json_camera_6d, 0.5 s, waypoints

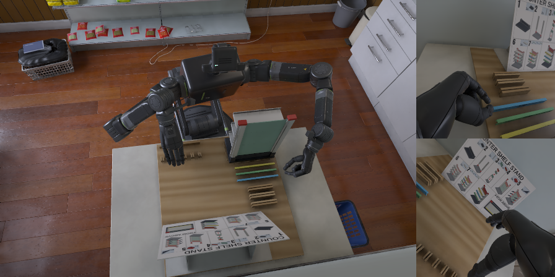R -122 43 1049, -4 48 87, 32 84 -45, 96, tips 15 -12 123, 21 106 124, 4 106 125, -13 107 122, -28 104 102. L 349 143 1181, -76 40 52, -19 -89 41, 0, tips 16 -37 123, 17 -54 123, 7 -43 73, -10 -40 65, -21 -39 59. Base. Camera 1981, 4 -48 -88
{"right": {"position": [-0.122, 0.043, 1.049], "rotation": [0.947, -0.259, 0.188, 0.317, 0.836, -0.447], "gripper": 0.096, "thumb": [0.015, -0.012, 0.123], "index": [0.021, 0.106, 0.124], "middle": [0.004, 0.106, 0.125], "ring": [-0.013, 0.107, 0.122], "little": [-0.028, 0.104, 0.102]}, "left": {"position": [0.349, 0.143, 1.181], "rotation": [-0.623, -0.207, -0.754, -0.193, -0.894, 0.405], "gripper": 0.000, "thumb": [0.016, -0.037, 0.123], "index": [0.017, -0.054, 0.123], "middle": [0.007, -0.043, 0.073], "ring": [-0.010, -0.040, 0.065], "little": [-0.021, -0.039, 0.059]}, "base": [0.000, 0.000, 0.000]}

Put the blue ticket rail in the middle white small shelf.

{"right": {"position": [-0.123, 0.043, 1.049], "rotation": [0.948, -0.259, 0.188, 0.317, 0.837, -0.446], "gripper": 0.096, "thumb": [0.015, -0.012, 0.123], "index": [0.021, 0.106, 0.124], "middle": [0.004, 0.106, 0.125], "ring": [-0.013, 0.107, 0.122], "little": [-0.028, 0.104, 0.102]}, "left": {"position": [0.312, 0.170, 1.212], "rotation": [-0.588, -0.224, -0.778, -0.186, -0.898, 0.399], "gripper": 0.004, "thumb": [0.015, -0.033, 0.124], "index": [0.016, -0.061, 0.125], "middle": [0.006, -0.043, 0.074], "ring": [-0.010, -0.040, 0.066], "little": [-0.021, -0.039, 0.060]}, "base": [0.000, 0.000, 0.000]}
